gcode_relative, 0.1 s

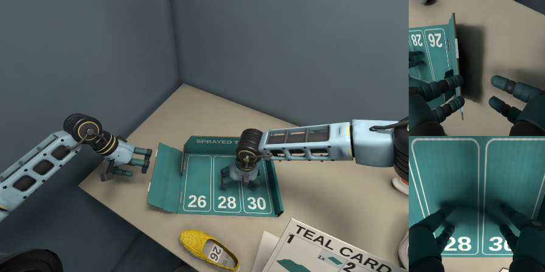R 425 -60 16, 0 0 -100, 13 -99 0, 80, tips 18 -48 131, 19 48 131, -19 49 131, -19 -48 131. L 394 257 81, 5 -41 -91, -11 91 -41, 37, tips 19 26 111, 19 -26 111, -19 -26 111, -19 26 111. Base. Head 9 52. Camera 123 12 645, 61 9 -79, 15 -99 0

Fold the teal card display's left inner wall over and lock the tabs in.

T1 G91 G1 X0.0 Y0.0 Z0.0 A0.0 B0.0 C0.0 S79.2
T2 G91 G1 X1.6 Y-1.3 Z-0.9 A0.0 B0.0 C0.0 S36.7
